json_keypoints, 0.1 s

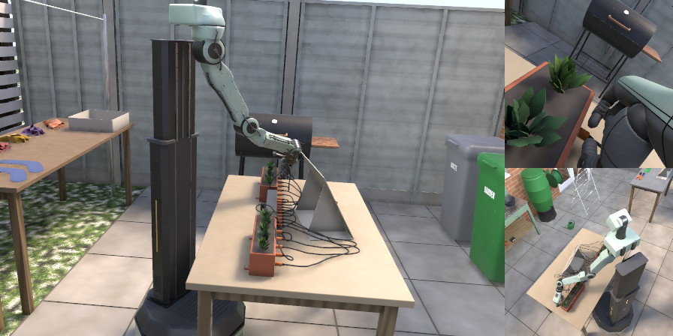R 202 567 37, -12 -3 -99, -48 87 3, 8, tips 19 37 128, 24 75 131, 8 53 77, -13 52 69. Base. Camera 1223 -1510 803, -49 82 -30, 85 52 5
{"arm": {"points": [216.7, 570.2, 156.1, 208.9, 554.3, 36.5, 195.2, 579.0, 37.5], "thumb": [18.8, 36.9, 128.1], "index": [23.5, 75.2, 130.8], "middle": [8.1, 53.2, 77.3], "ring": [-13.3, 51.5, 68.7]}, "base": [0.0, 0.0, 0.000]}

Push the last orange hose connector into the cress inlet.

{"arm": {"points": [220.9, 570.3, 183.0, 217.8, 547.7, 63.2, 196.7, 585.8, 64.5], "thumb": [21.8, 24.9, 129.1], "index": [22.5, 86.2, 130.8], "middle": [8.1, 53.2, 84.3], "ring": [-13.3, 50.5, 74.7]}}
